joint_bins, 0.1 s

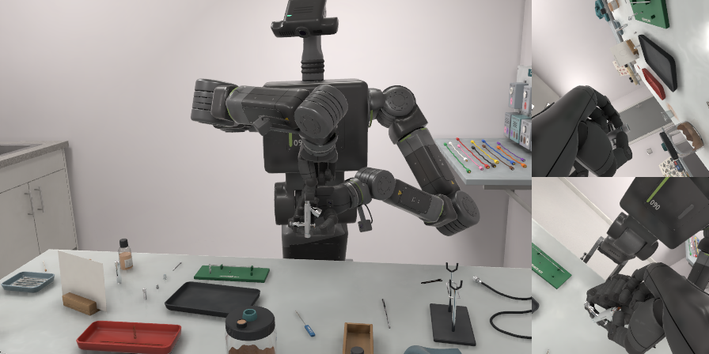R joints 101 4 -101 53 136 -115 -124, 437 -34 220, -6 -3 -100, -100 1 6, 5, tips 18 32 106, 18 62 108, 6 43 74, -10 40 66, -21 39 59. L joints 27 25 -45 122 38 -39 -78, 446 -44 152, 91 -33 -24, 34 94 0, 0, tips 18 -35 106, 19 -55 108, 7 -45 63, -10 -43 56, -22 -42 51. Torso joints 370. Base. Camera 1378 -68 502, -97 -5 -24, -4 100 -4

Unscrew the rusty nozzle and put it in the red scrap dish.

128 128 128 128 128 128 128 0 128 130 128 128 126 128 128 128 128 128 128 128 128 128 128 128 128 128 128 128 128 128 0 128 128 128 128 128 128 128 128 128 128 128 128 128 128 128 128 128 128 128
